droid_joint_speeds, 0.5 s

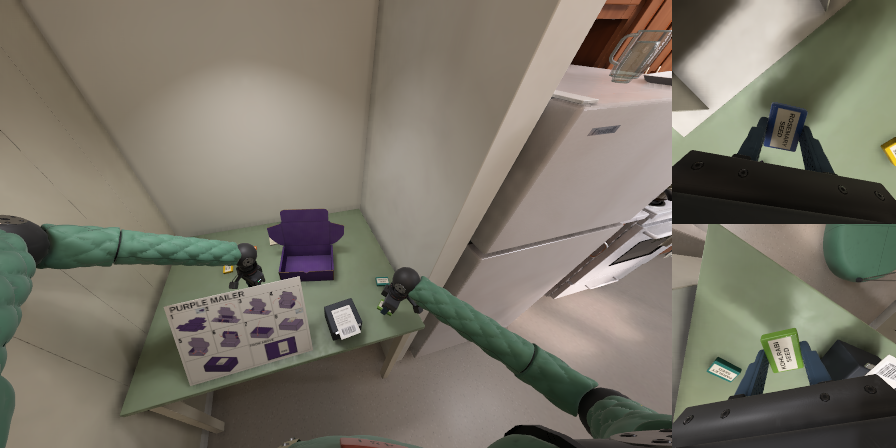R joints 9 43 -37 115 41 -82 -10, 574 -241 81, 10 14 -98, -80 59 0, 44. L joints 80 44 -123 97 77 -55 20, 695 291 79, -5 4 -100, 63 78 0, 44. Torso joints 928. Base. Head -5 41. Camera 147 -7 914, 74 -6 -67, -8 -100 0

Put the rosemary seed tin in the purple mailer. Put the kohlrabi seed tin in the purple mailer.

[0.13, -0.25, 0.04, -0.13, -0.19, -0.18, 0.46, 0.69, 0.02, -0.16, 0.16, -0.13, 0.15, -0.09, 0.63, 0.69, 0.002, 0.000, 0.000, 0.000, 0.00, 0.00]
